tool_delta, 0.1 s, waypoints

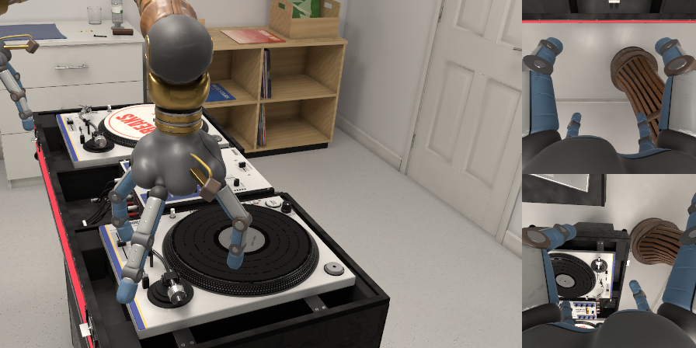R -85 470 682, 0 100 0, -95 0 30, 146, tips 0 -86 179, 146 0 157, 0 79 179, -146 0 158. L -563 493 1162, 0 100 0, 94 0 -34, 195, tips 0 110 179, 110 0 179, 0 -110 179, -110 0 179. Camera 690, 3 46 89, 100 -8 0

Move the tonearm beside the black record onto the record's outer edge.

R441543522500500505478t500510500i500500500m500486500r500500500 L500501500500500500500
